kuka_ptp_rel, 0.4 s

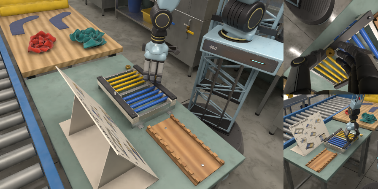R joints 22 24 -13 139 16 18 -74, 408 -234 860, 1 -1 -100, 91 41 0, 39, tips 0 -32 176, 30 29 178, 0 30 178, -30 29 177. Torso joints 482. Base. Camera 1130 180 1415, -65 -42 -63, -58 81 5

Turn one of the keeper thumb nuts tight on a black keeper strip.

PTP_REL {A1 10.28, A2 -0.45, A3 11.31, A4 -0.16, A5 -14.78, A6 -0.09, A7 -33.06}
GRIP(38.4)
